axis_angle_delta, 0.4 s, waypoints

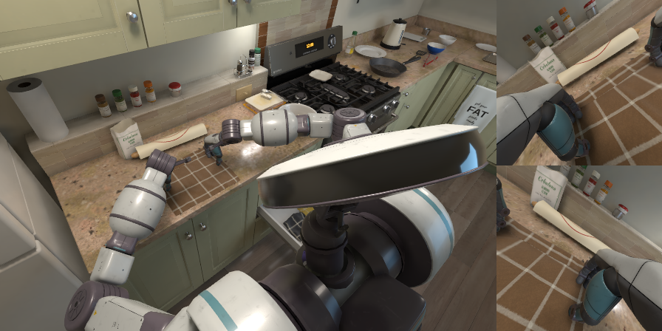R 796 -208 935, 0 0 -100, 100 0 0, 48, tips 22 24 153, 30 92 154, 6 92 155. L 791 51 937, 1 -1 -100, -100 0 -1, 48, tips 21 -24 153, 30 -92 154, 5 -91 154. Base. Camera 6 254 1796, 54 -46 -71, -62 -78 4

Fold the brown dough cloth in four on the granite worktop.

right position: -0.1 0.0 -0.7; gripper: 4.8; thumb: 0.0 0.0 0.0; index: 0.0 -0.1 0.0; middle: 0.0 0.0 0.0
left position: 0.0 0.0 -0.8; gripper: 4.6; thumb: 0.0 -0.2 0.0; index: 0.0 0.0 0.1; middle: 0.0 0.0 0.0
base: 0.0 0.0 0.0
